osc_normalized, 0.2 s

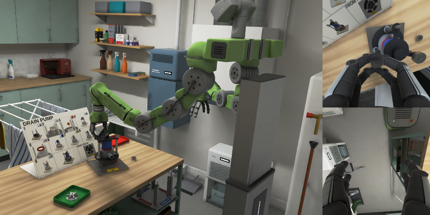R 465 -393 210, 0 0 -100, 0 100 0, 126, tips 18 -74 147, 18 74 147, -18 74 147, -18 -74 147. L 590 343 179, -1 0 -100, -40 -92 0, 0, tips 20 4 146, 18 -3 145, -18 -4 146, -18 2 145. Base. Camera -619 1205 759, 65 -72 -26, -73 -68 5

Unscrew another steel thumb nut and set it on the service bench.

[0.000, 0.000, 0.000, 0.000, 0.000, 0.000, -1.00, 0.000, 0.000, 0.000, 0.000, 0.000, 0.000, 0.000, 0.000, 0.000, 0.000, 0.000, 0.000, 0.002, 0.002, 0.003, -0.005, -0.004, 0.011, 1.00, 0.000, 0.000, 0.000, 0.000, 0.000, 0.000, 0.000, 0.000, 0.000, 0.000, 0.000, 0.000, 0.000, 0.000, 0.000]
